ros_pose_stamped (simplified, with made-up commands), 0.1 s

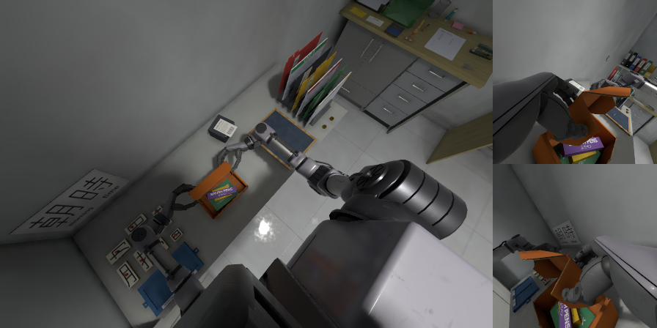R 419 -141 176, -32 86 -40, 91 40 13, 47, tips 15 16 124, 23 77 126, 5 78 125, -14 78 121, -35 78 110. L 429 49 177, -40 -82 -40, -87 49 -12, 47, tips 15 -16 124, 23 -78 125, 5 -77 125, -14 -78 122, -34 -78 110. Base. Camera 196 -38 901, 22 -23 -95, -73 -69 0
right_pose: {position: {x: 0.4186, y: -0.1406, z: 0.1765}, orientation: {x: -0.428, y: -0.720, z: -0.343, w: 0.425}}
right_gripper: {position: 0.0466}
right_thumb: {thumb_x: 0.0150, thumb_y: 0.0159, thumb_z: 0.1241}
right_index: {index_x: 0.0232, index_y: 0.0772, index_z: 0.1257}
right_middle: {middle_x: 0.0050, middle_y: 0.0777, middle_z: 0.1252}
right_ring: {ring_x: -0.0135, ring_y: 0.0777, ring_z: 0.1214}
right_little: {little_x: -0.0345, little_y: 0.0778, little_z: 0.1097}
left_pose: {position: {x: 0.4286, y: 0.0486, z: 0.1771}, orientation: {x: 0.394, y: -0.738, z: 0.319, w: 0.445}}
left_gripper: {position: 0.0465}
left_thumb: {thumb_x: 0.0148, thumb_y: -0.0157, thumb_z: 0.1244}
left_index: {index_x: 0.0233, index_y: -0.0776, index_z: 0.1249}
left_middle: {middle_x: 0.0050, middle_y: -0.0769, middle_z: 0.1251}
left_ring: {ring_x: -0.0135, ring_y: -0.0780, ring_z: 0.1219}
left_little: {little_x: -0.0345, little_y: -0.0775, little_z: 0.1095}
base: {forward: 0.0000, left: 0.0000, turn_left: 0.000}

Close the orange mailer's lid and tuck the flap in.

right_pose: {position: {x: 0.3971, y: -0.1400, z: 0.1667}, orientation: {x: -0.400, y: -0.753, z: -0.375, w: 0.365}}
right_gripper: {position: 0.0449}
right_thumb: {thumb_x: 0.0159, thumb_y: 0.0176, thumb_z: 0.1251}
right_index: {index_x: 0.0233, index_y: 0.0768, index_z: 0.1258}
right_ring: {ring_x: -0.0135, ring_y: 0.0777, ring_z: 0.1213}
right_little: {little_x: -0.0346, little_y: 0.0777, little_z: 0.1099}
left_pose: {position: {x: 0.4072, y: 0.0491, z: 0.1663}, orientation: {x: 0.362, y: -0.771, z: 0.358, w: 0.383}}
left_gripper: {position: 0.0456}
left_thumb: {thumb_x: 0.0156, thumb_y: -0.0167, thumb_z: 0.1244}
left_index: {index_x: 0.0229, index_y: -0.0775, index_z: 0.1249}
left_middle: {middle_x: 0.0050, middle_y: -0.0773, middle_z: 0.1248}
left_ring: {ring_x: -0.0137, ring_y: -0.0780, ring_z: 0.1219}
left_little: {little_x: -0.0344, little_y: -0.0775, little_z: 0.1095}
base: {forward: -0.0001, left: -0.0001, turn_left: 0.000}
